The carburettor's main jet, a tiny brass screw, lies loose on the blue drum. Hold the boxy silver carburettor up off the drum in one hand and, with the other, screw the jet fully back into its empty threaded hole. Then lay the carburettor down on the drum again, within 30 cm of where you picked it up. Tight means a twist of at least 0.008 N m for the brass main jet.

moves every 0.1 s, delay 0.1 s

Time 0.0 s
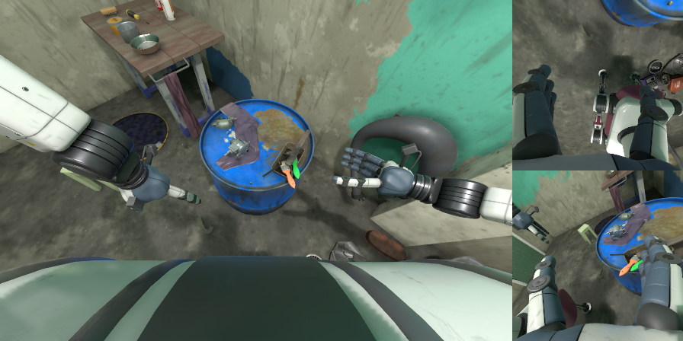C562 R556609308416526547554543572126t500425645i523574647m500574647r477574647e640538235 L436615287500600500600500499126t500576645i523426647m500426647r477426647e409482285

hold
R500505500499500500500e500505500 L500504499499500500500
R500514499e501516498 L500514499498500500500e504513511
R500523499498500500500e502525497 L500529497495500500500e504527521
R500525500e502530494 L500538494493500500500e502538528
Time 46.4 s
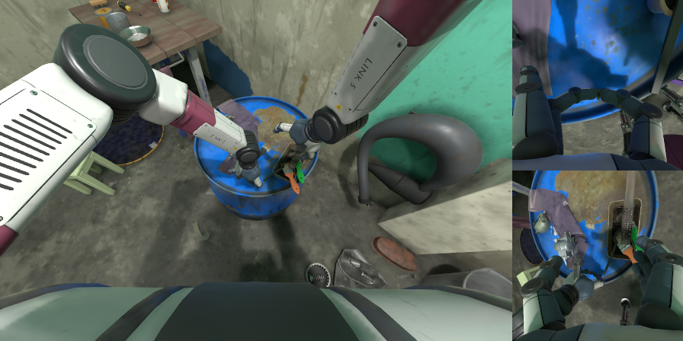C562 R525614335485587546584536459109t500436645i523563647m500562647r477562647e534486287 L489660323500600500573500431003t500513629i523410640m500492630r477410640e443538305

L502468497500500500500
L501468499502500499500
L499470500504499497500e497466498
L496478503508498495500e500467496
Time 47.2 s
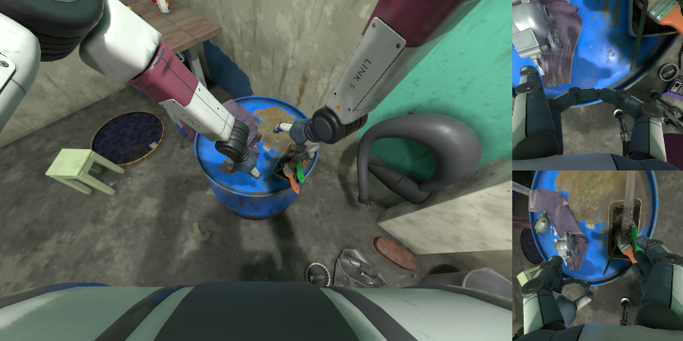C562 R525614335485587546583536459109t500436645i523563647m500562647r477562647e534487287 L486642325513597521576504435003t500513629i523410640m500492630r477410640e441516303

L492498506513497491500
L493498508513497491500
L494497509514497491500
L493497508514497491500
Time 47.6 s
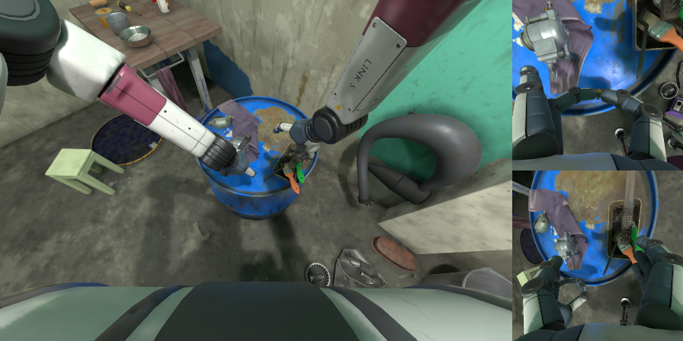C562 R525614335485587546583536459109t500436645i523563647m500562647r477562647e534487287 L483641329523589539579506439003t500513629i523410640m500492630r477410640e421527304

L492498507514497491500
L493498507513497491500
L493498508513497491500
L493498508514497491500
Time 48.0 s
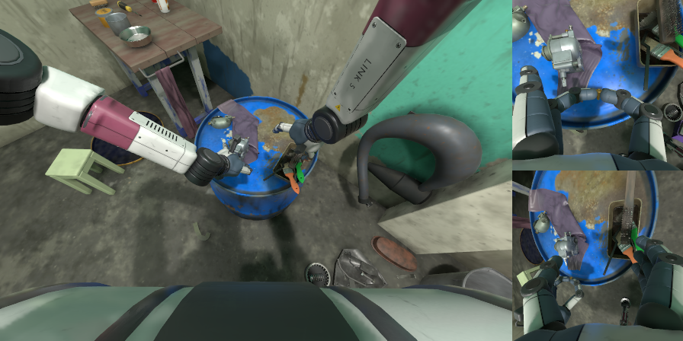C562 R525614335485587546584536459109t500436645i523563647m500562647r477562647e534487287 L480640332532576557583507444003t500513629i523410640m500492630r477410640e406539300

L492499507514497492500
L492499507514497492500
L493498507514498491500
L493499507514498491500
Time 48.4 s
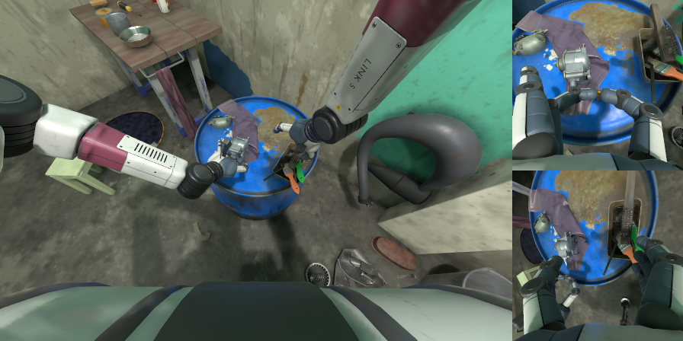C562 R525614335485588546584536459109t500436645i523563647m500562647r477562647e534487287 L477639336537559572586507449003t500513629i523410640m500492630r477410640e397551295

L493499508513497491500
L493499507513497491500
L493498507514497491500
L493498507514497492500
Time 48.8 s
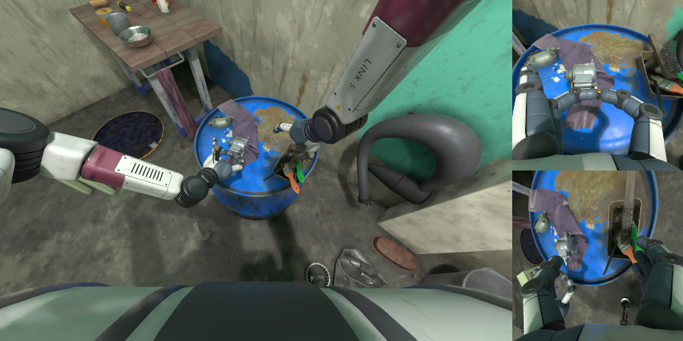C562 R525614335485588546584536459109t500436645i523563647m500562647r477562647e534487287 L474638339540538583589505454003t500513629i523410640m500492630r477410640e393561289

L493499508514497492500
L493499508513497491500
L494499508513497491500
L494499508513497492500
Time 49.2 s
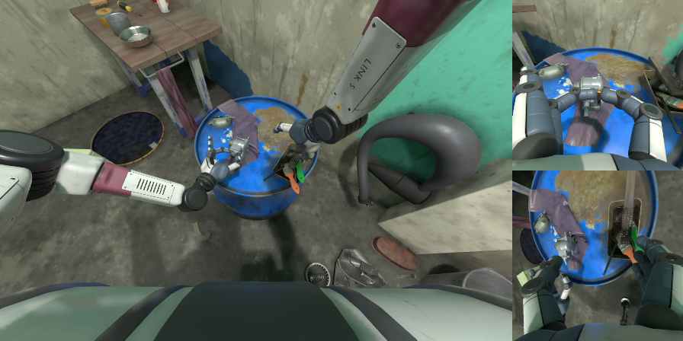C562 R525614335485588546584536459109t500436645i523563647m500562647r477562647e534487287 L471636343540516590591502459003t500513629i523410640m500492630r477410640e393570286

L496500508511498493500
L499504511508499495500
L502507514505499497500
L504509514503499498500
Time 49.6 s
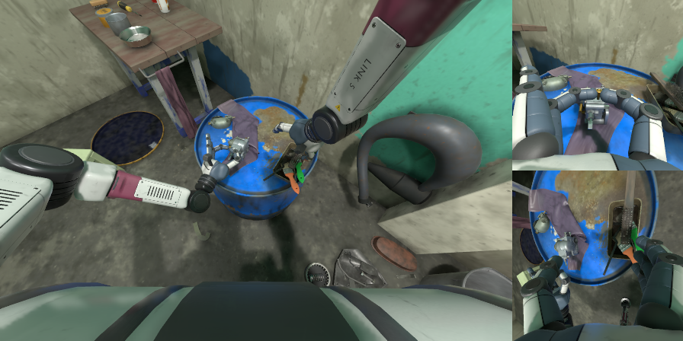C562 R525614335485588546584536459109t500436645i523563647m500562647r477562647e534487287 L471638348539502592592500461003t500513629i523410640m500492630r477410640e398576285

L505510514
L505510514
L505510513
L506509512
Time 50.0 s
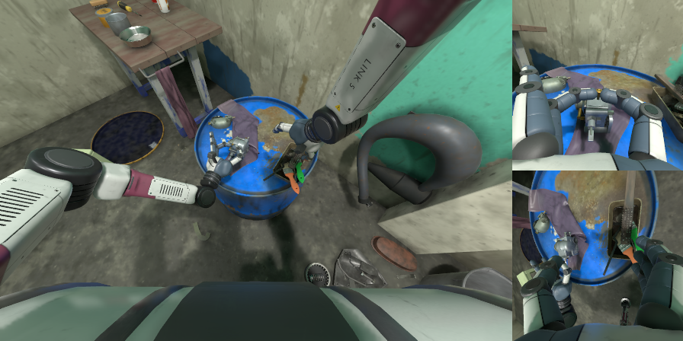C562 R525614335485588546584536459109t500436645i523563647m500562647r477562647e534487287 L473642353539500592592500461003t500513629i523410640m500492630r477410640e404579286

L505507511
L503504507
hold
hold
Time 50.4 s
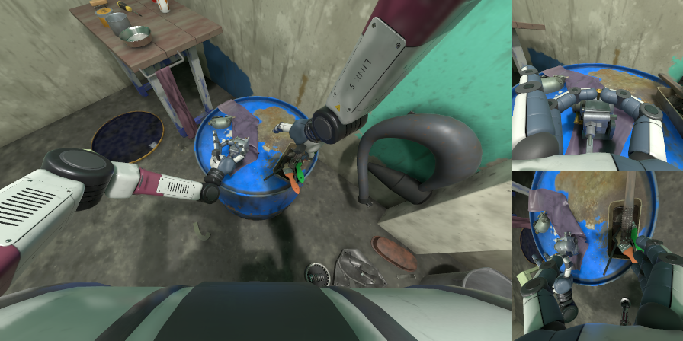C562 R525614335485587546584536459109t500436645i523563647m500562647r477562647e534487287 L474644357538500592592500462003t500513629i523410640m500492630r477410640e407581286

hold
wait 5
L500504500
L500507500
L501507500
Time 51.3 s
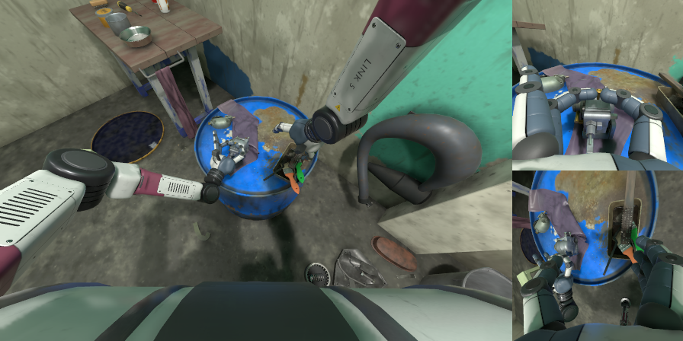C562 R525614335485588546584536459109t500436645i523563647m500562647r477562647e534487287 L474645357538500592592500462003t500513629i523410640m500492630r477410640e407581286

L500505500
L500503500
L500502500
L500502500
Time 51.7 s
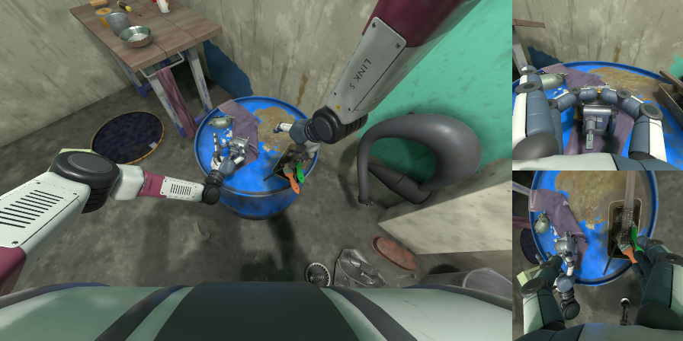C562 R525614335485588546584536459109t500436645i523563647m500562647r477562647e534487287 L474647357538500592592500462003t500513629i523410640m500492630r477410640e408583286

hold
L500501500
hold
hold
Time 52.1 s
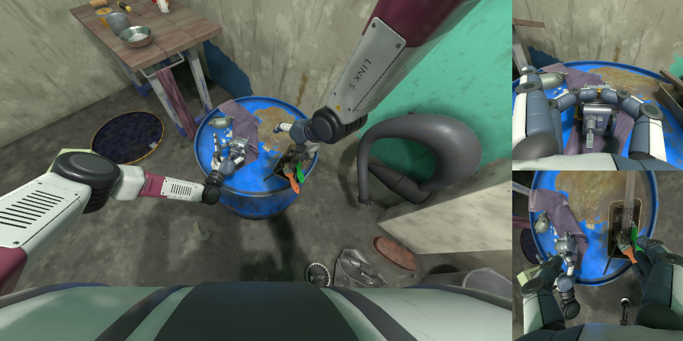C562 R525614335485588546584536459109t500436645i523563647m500562647r477562647e534487287 L474647357538500592592500462003t500513629i523410640m500492630r477410640e409583285

hold
hold
Lt500498499i500499499m500503499r500499499
Lt500500501i500499500m500501500r500499500
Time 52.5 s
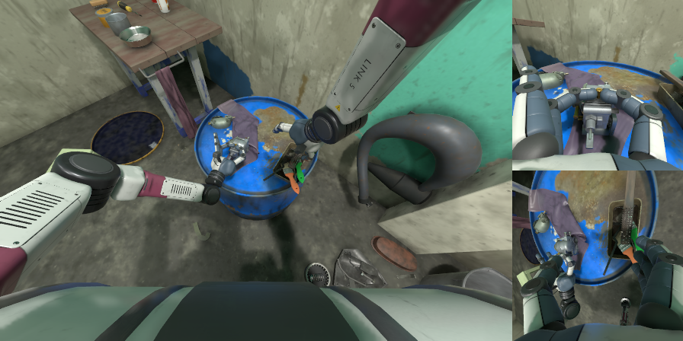C562 R525614335485588546584536459109t500436645i523563647m500562647r477562647e534487287 L474647357538500592592500462003t500513629i523411640m500492630r477411640e409583285

Lt500502500m500498500
Lt500503500i500499499m500497500r500499499
Lt500505500i500498498m500493500r500498498
Lt500506500i500493495m500491500r500493495
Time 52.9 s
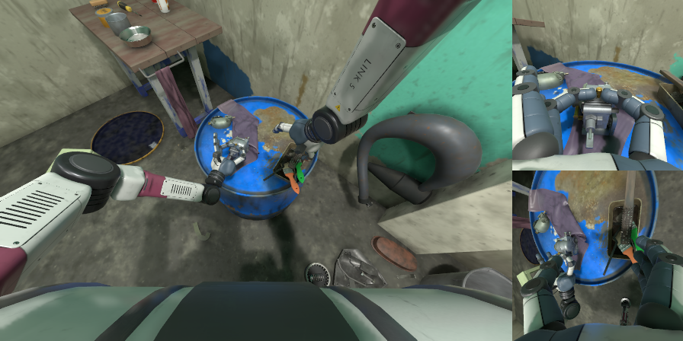C562 R525614335485588546584536459109t500436645i523563647m500562647r477562647e534487287 L474647357538500592592500462009t500515629i523411639m500489630r477411639e409583285

Li500490493r500490493
Li500490493r500490493
Li500494495r500494495
Li500496496r500496496
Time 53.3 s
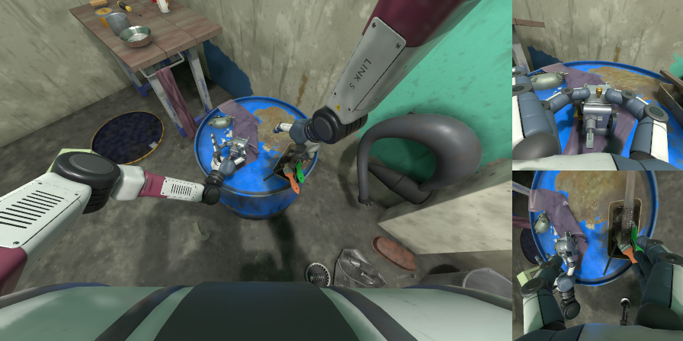C562 R525614335485587546584536459109t500436645i523563647m500562647r477562647e534487287 L474647357538500592592500462020t500519629i523400632m500482630r477400632e409583285

hold
hold
hold
L500493500
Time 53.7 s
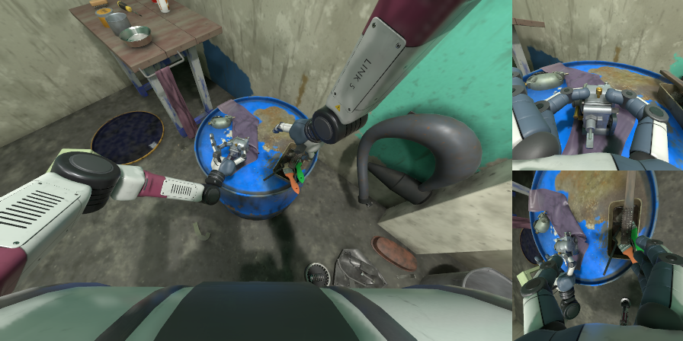C562 R525614335485588546584536459109t500436645i523563647m500562647r477562647e534487287 L474647357538500592592500462020t500520629i523398629m500482631r477398629e409583285

L500485500
L500483500498500501500
L500487500496500502500
L500492500492500503500
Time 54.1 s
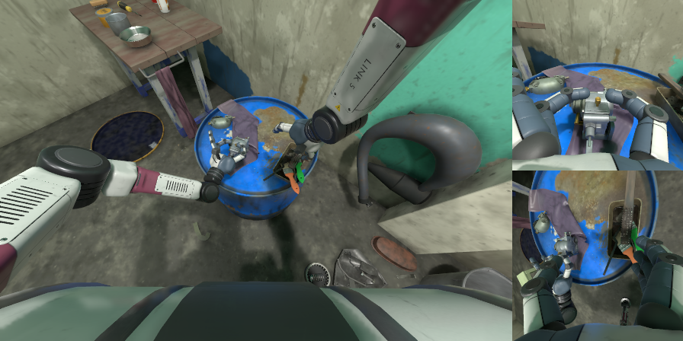C562 R525614335485587546584536459109t500436645i523563647m500562647r477562647e534487287 L474641357538503592592500462021t500520629i523398629m500482631r477398629e404577287

L500497500488500505500
L500498500486500506500
L500498500486500506500
L500498500485500506500
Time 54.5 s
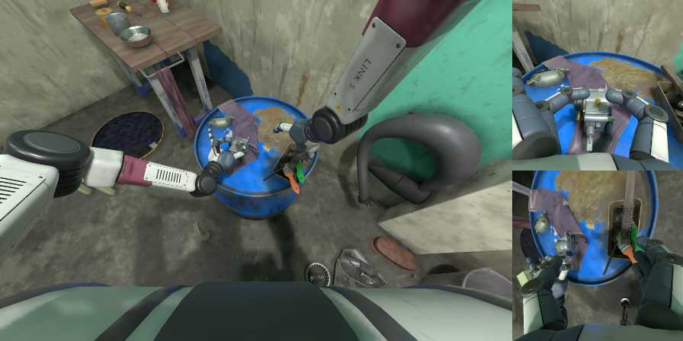C562 R525614335485587546583536459109t500436645i523563647m500562647r477562647e534487287 L474641356537524590593500462021t500520629i523398629m500482631r477398629e400569290

L500498501485500506500
L500497501485501506500
L501498500485501507500
L500498500485500507500
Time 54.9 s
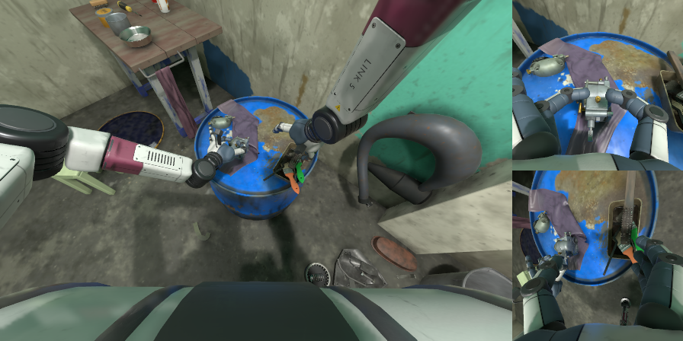C562 R525614335485587546584536459109t500436645i523563647m500562647r477562647e534487287 L474640356534546582592500462021t500520629i523398629m500482631r477398629e399558294

L501498501484500506500
L500498501484500506500e510470511
L500498501485500507500
L500498501485500507500
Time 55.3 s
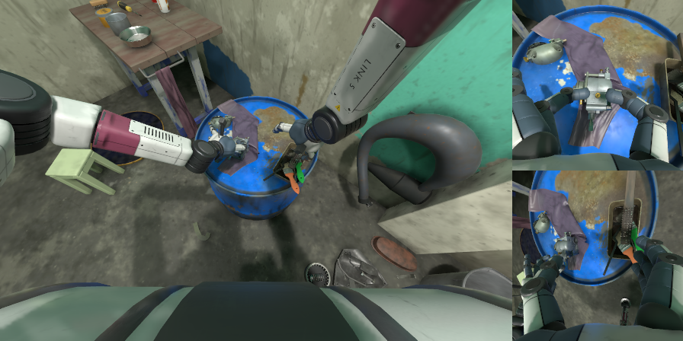C562 R525614335485587546584536459109t500436645i523563647m500562647r477562647e534487287 L474640356529566569592500461021t500520629i523398629m500482631r477398629e404545299

L501498501484500507500
L500499501484500506500
L500499501484500506500
L500499500484499507500
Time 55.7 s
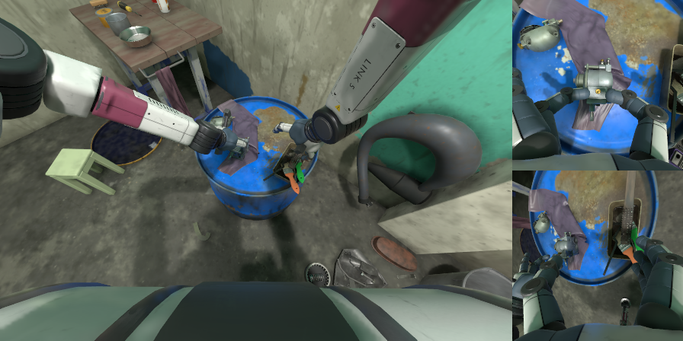C562 R525614335485588546584536459109t500436645i523563647m500562647r477562647e534487287 L474640356523582552592499461021t500520629i523398629m500482631r477398629e416530303

L500499499484500507500
L500502497486500506500
L502499503492499504500e561479496
L504497507495498504500e500504501
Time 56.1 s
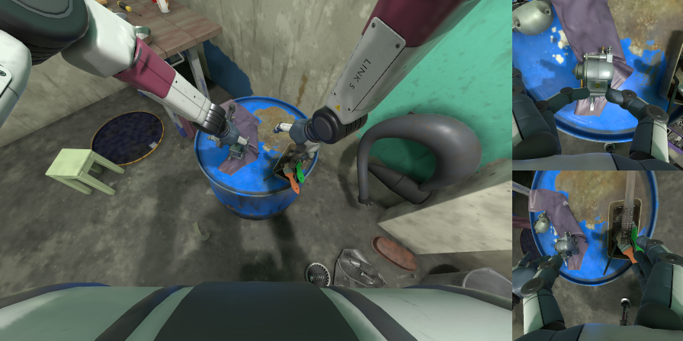C562 R525614335485588546583536459109t500436645i523563647m500562647r477562647e533487287 L475640356516592536592500461021t500520629i523398629m500482631r477398629e441517304

L500496503491499505500e455523504
L495498499486500506500e459527503
R500500500 L498498499484501506500e484524502
L501500500484500506500
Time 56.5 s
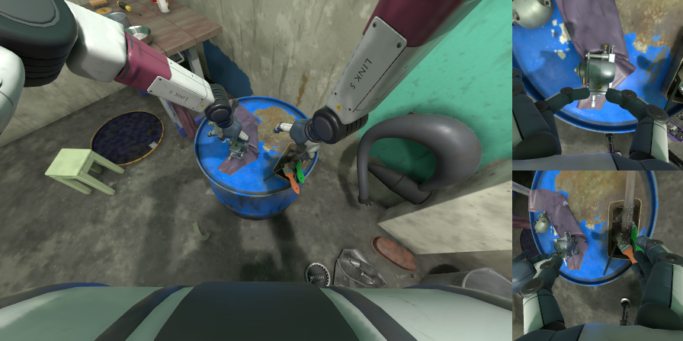C562 R525614335485587546583536459109t500436645i523563647m500562647r477562647e534487287 L474638357507598520592501462021t500520629i523398629m500482631r477398629e428527305

R499500500 L501501500486500505500
L501501500488501504500
L501503500491500503500
L500509500495500502500
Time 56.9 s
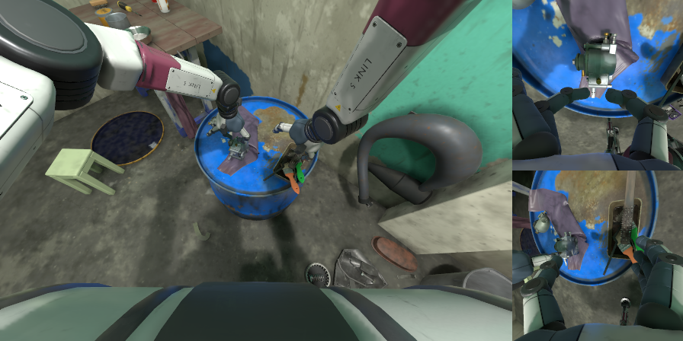C562 R525614335485587546584536459109t500436645i523563647m500562647r477562647e534486287 L474639356501600502592500462021t500520629i523398629m500482631r477398629e432535305

L500513500
L500513500500500501500
L500510500
L500505500500500500500
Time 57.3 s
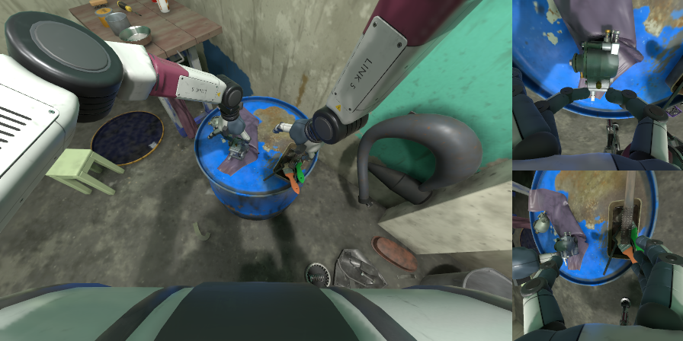C562 R525614335485588546584536459109t500436645i523563647m500562647r477562647e534486287 L474644356500600500592500462021t500520629i523398629m500482631r477398629e434540305

hold
hold
hold
L500503501
L500505501
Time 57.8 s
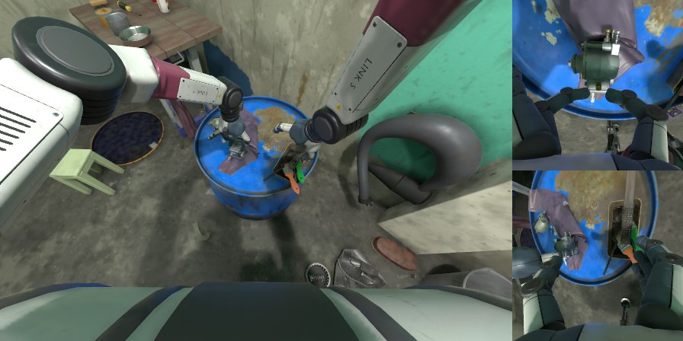C562 R525614335485587546584536459109t500436645i523563647m500562647r477562647e534486287 L474644356500600500592500462021t500520629i523398629m500482631r477398629e434541305

L501505500
L500504500
L500503500
L500502500
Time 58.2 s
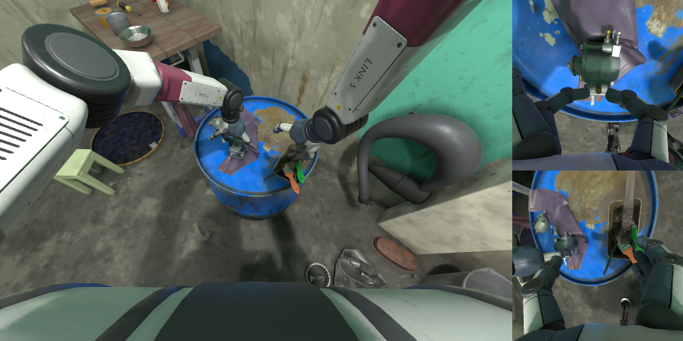C562 R525614335485587546584536459109t500436645i523563647m500562647r477562647e534486287 L474646357500600500592500462021t500520629i523398629m500482631r477398629e435542305

hold
hold
L501500499
hold
